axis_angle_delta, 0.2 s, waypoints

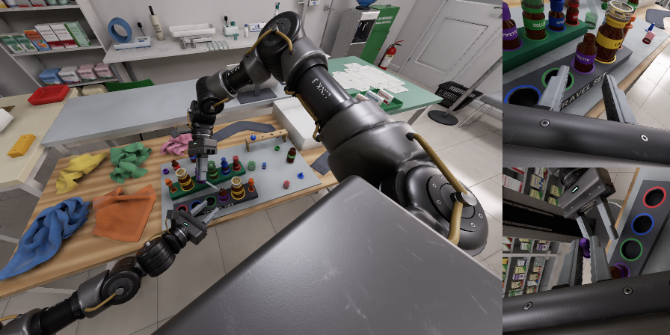R 470 -101 188, -62 47 -63, 78 31 -54, 11. L 415 -80 77, 37 -88 -31, -92 -38 -1, 43. Base. Head -36 51. Camera 112 -45 636, 51 -37 -78, -59 -81 0

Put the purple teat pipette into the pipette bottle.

right position: -1.0 -3.0 0.0; rotation: 0.73 -0.33 0.60 24.2; gripper: 0.7
left position: 0.0 0.0 0.0; rotation: -0.25 0.66 0.70 0.7
base: 0.0 0.0 0.0
head: 0.8 0.1
